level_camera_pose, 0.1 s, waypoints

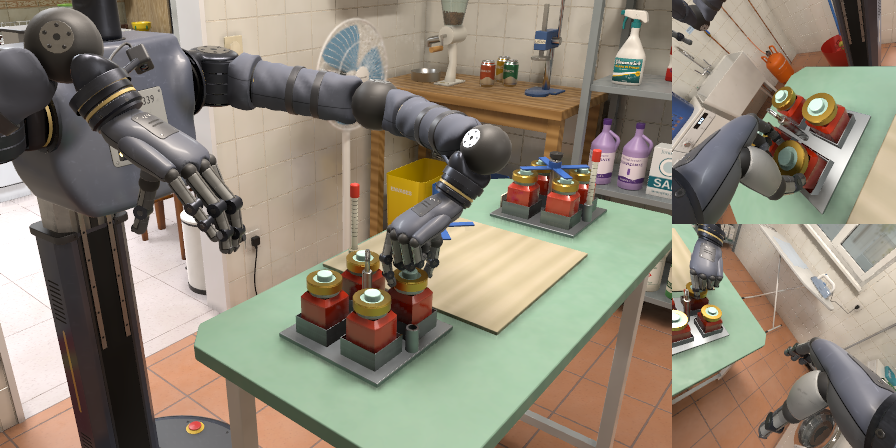R -167 270 624, 0 100 0, 96 0 -28, 96, tips 15 -12 123, 21 106 124, 4 106 125, -13 107 122, -28 104 102. L 111 450 854, 0 100 0, 95 1 32, 32, tips 22 -14 124, 13 -79 125, 6 -45 63, -10 -43 56, -22 -42 51. Base. Camera 557, 0 39 92, 100 1 0
R458568406500600500596500472096t500500500i500500500m500500500r500500500l500500500 L528613463500600500595501532032t500500500i500500500m500500500r500500500l500500500 B500500500

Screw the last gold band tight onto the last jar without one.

R458567406 L528612464500600500595500531038t500504500i500495500r500500499l501500500
